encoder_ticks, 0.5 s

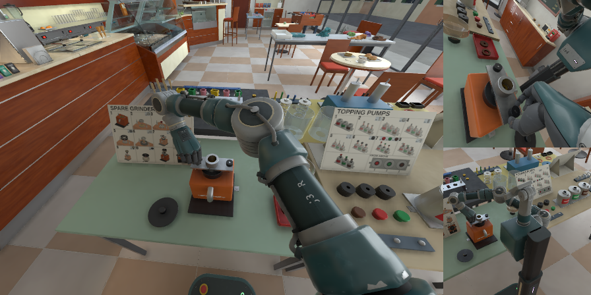R joints 97 -18 -108 46 121 -115 -158, 480 145 201, 0 0 -100, -75 -66 0, 13, tips 15 27 124, 15 66 125, 7 44 74, -10 40 66, -22 39 59. Torso joints 694. Base. Head 6 46. Camera 134 8 637, 69 7 -72, 10 -99 0
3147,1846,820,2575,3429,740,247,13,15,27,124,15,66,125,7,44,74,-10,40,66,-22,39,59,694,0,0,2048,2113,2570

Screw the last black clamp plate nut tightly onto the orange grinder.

3124,1867,869,2559,3447,744,380,0,16,45,119,17,50,120,7,44,71,-10,40,63,-20,40,56,692,0,0,2048,2113,2570
